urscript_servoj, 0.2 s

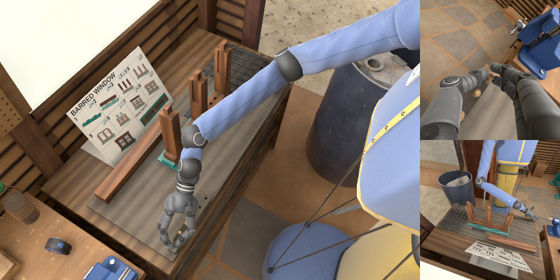R joints 41 13 -76 82 -44 -8 96, 599 328 92, -10 76 -64, 84 41 35, 4, tips 0 -15 177, 15 9 177, -15 15 178. Torso joints 932. Base. Camera 345 605 1239, 22 -51 -83, -91 -41 0
servoj([0.7243, 0.2195, -1.3327, 1.4283, -0.7601, -0.1358, 1.6732])
rq_move(248)
set_thumb([0.000, -0.015, 0.177])
set_index([0.015, 0.009, 0.177])
set_middle([-0.015, 0.015, 0.178])
set_torso([0.932])
set_base([0.000, 0.000, 0.0000])

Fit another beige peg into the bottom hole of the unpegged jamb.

servoj([0.7312, 0.2245, -1.3230, 1.4534, -0.7748, -0.1471, 1.6929])
rq_move(255)
set_thumb([0.000, -0.011, 0.175])
set_middle([-0.015, 0.011, 0.177])
set_base([0.000, 0.000, -0.0003])
